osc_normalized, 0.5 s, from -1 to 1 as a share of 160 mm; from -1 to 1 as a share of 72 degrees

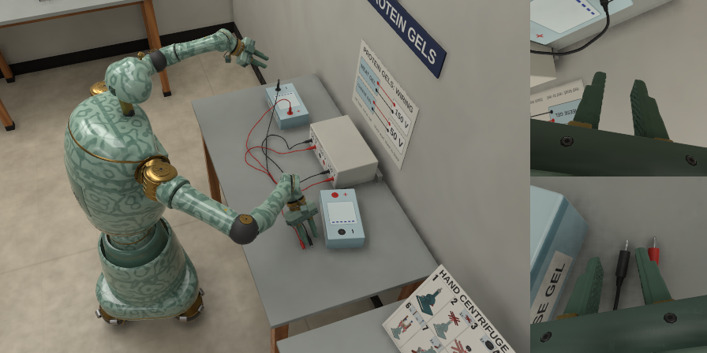R 507 -534 28, 2 -64 -77, -100 -3 0, 34. L 781 195 219, 73 -39 -57, 65 65 39, 27. Base. Camera -131 -1267 1495, 34 55 -76, 84 -54 -1

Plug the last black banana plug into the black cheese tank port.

[0.002, -0.015, -0.079, 0.000, 0.000, 0.000, 0.38, 0.000, 0.000, 0.000, 0.000, 0.000, 0.000, 0.50, 0.000, 0.000, 0.000]
